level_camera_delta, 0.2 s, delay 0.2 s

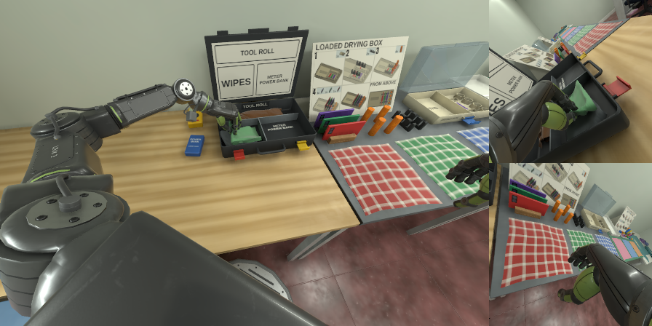R 483 344 193, 2 100 3, 48 -3 88, 60, tips 15 9 124, 21 85 125, 4 84 125, -13 85 122, -28 86 109. L -41 449 503, 23 97 3, -96 23 -15, 0, tips 13 -38 124, 22 -50 126, 4 -51 125, -13 -47 122, -28 -49 109. Base. Head 28 52. Camera 505, 0 79 61, 100 0 0

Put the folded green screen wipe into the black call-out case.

R500500500500500500501t500500500i500500500m500500500r500500500l500499500 L500500500500500500511t502505500i499488500m500490500r500487500l500487500 B500500500
